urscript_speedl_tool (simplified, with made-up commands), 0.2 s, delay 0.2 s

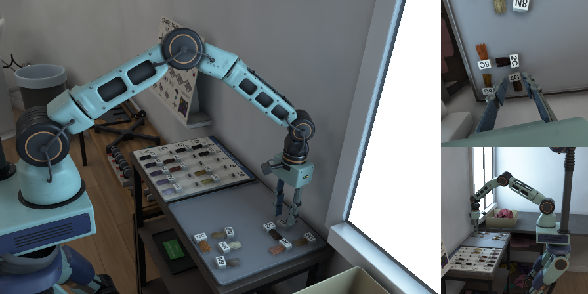R 222 710 910, -1 100 0, -59 0 81, 42. Base. Camera 760, 3 48 88, 100 -5 0

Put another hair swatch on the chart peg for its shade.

speedl(in_tool([-0.002, 0.000, 0.043, 0.00, -0.02, 0.00]), a=5)
rq_move(177)
set_base([0.000, 0.000, 0.00])
